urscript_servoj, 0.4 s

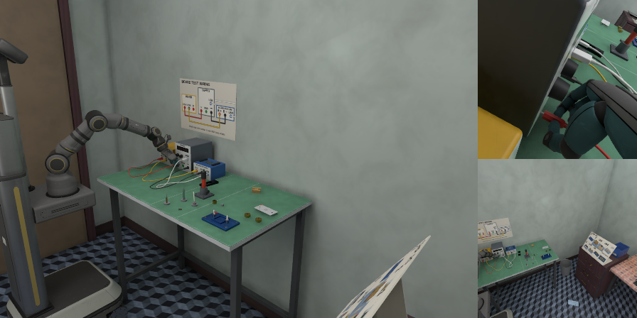R joints 28 38 19 80 -51 50 116, 594 -206 21, 37 11 -92, -6 -99 -15, 0, tips 14 30 90, 16 46 91, 5 38 53. Torso joints 403. Base. Camera -534 -1682 649, 71 63 -30, 67 -74 2
servoj([0.4936, 0.6654, 0.3386, 1.3924, -0.8841, 0.8750, 2.0279])
rq_move(255)
set_thumb([0.014, 0.030, 0.090])
set_index([0.016, 0.046, 0.091])
set_middle([0.005, 0.038, 0.053])
set_torso([0.403])
set_base([0.000, 0.000, 0.0000])

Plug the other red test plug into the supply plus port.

servoj([0.4768, 0.7105, 0.3387, 1.3192, -0.8809, 0.8984, 2.0111])
set_thumb([0.018, 0.044, 0.081])
set_index([0.018, 0.033, 0.082])
set_base([0.000, 0.000, -0.0001])
